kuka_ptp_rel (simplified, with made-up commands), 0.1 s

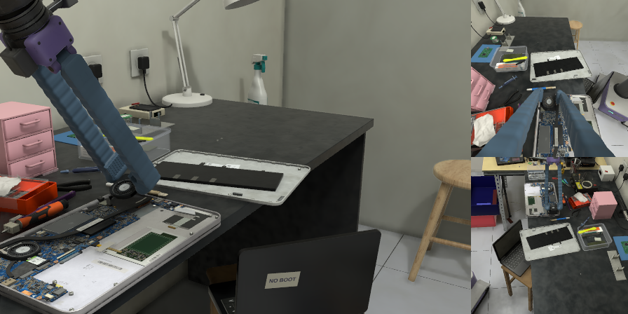R joints 29 80 33 -29 86 -47, 694 -592 66, -48 -29 -83, -44 90 -6, 48. Torso joints 212. Camera 947 234 363, -47 -83 -30, -87 49 0

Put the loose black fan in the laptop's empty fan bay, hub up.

PTP_REL {A1 -0.01, A2 -0.02, A3 0.56, A4 -0.02, A5 -0.47, A6 0.27}
GRIP(46.9)
